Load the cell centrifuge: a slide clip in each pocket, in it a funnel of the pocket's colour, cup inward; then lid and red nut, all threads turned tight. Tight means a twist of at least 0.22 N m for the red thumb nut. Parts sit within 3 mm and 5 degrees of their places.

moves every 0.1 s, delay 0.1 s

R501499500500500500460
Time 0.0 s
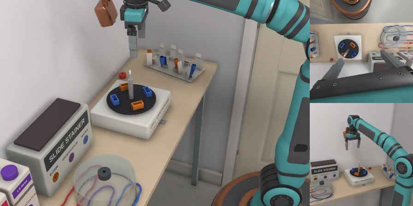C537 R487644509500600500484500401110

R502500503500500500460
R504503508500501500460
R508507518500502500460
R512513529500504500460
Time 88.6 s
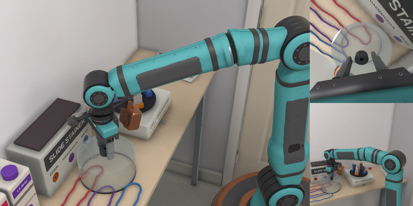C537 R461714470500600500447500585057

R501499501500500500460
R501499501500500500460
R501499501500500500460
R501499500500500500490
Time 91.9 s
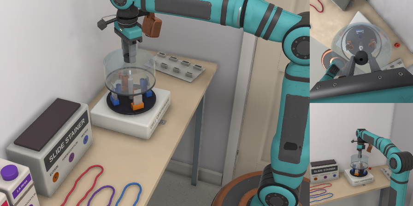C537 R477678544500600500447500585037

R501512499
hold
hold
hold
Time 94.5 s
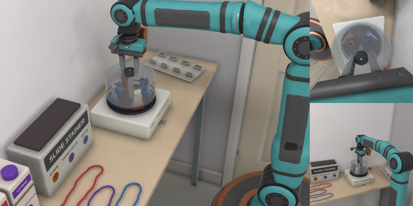C537 R477690544500600500403500525037

R501499500500487500500
hold
R501498499
hold
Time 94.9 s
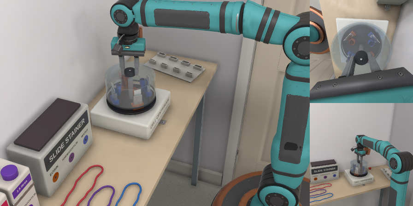C537 R477690544500600500401500510037

R501498499500500501500
hold
hold
R501503500
R501507499
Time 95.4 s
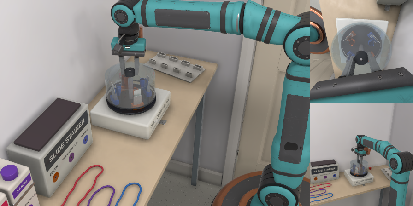C537 R477691544500600500401500510037

R501511499
R501510499
hold
hold
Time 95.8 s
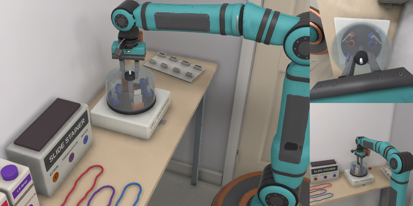C537 R477694544499600500401499510037

hold
R500502500500499500515
hold
R501501500500500500500
hold
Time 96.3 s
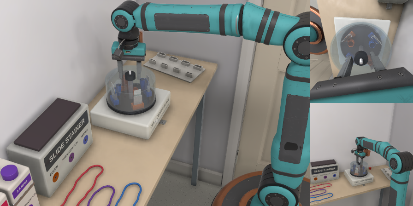C537 R477695544500600500400500509052

R501496499
R501490499
R501479499
R501467499
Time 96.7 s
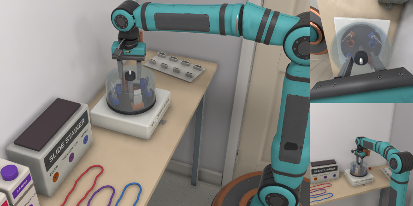C537 R477693544500600500400500510052

R501463502499502500500
R500468507498505500500
R499482517496510500500
R498497527494517501500
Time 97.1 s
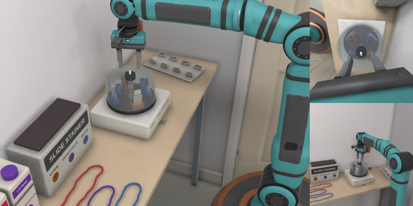C537 R477682545500600499401500513052

R497510538491524503500
R495517547489530504500
R494520554488533506500
R493522558489535507500
